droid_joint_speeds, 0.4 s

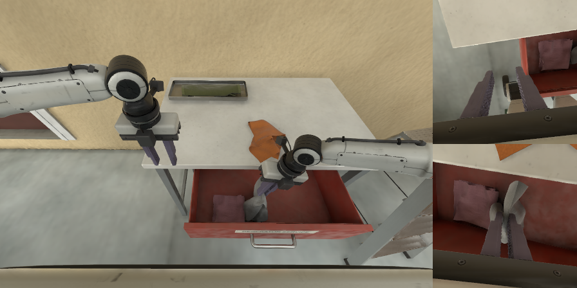R joints 72 50 -104 109 75 -58 62, 380 -168 745, -2 21 -98, -1 -98 -21, 10. L joints 90 41 -93 113 89 -87 71, 409 152 912, 0 0 -100, 0 -100 0, 41. Torso joints 366. Base. Head 0 52. Camera 145 0 1327, 62 0 -79, 0 -100 0

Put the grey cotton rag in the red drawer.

[-0.09, 0.10, -0.02, -0.09, 0.02, 0.13, -0.20, 0.95, 0.00, 0.00, 0.00, 0.00, 0.00, 0.00, 0.00, 0.68, 0.000, 0.000, 0.000, 0.000, 0.00, 0.00]
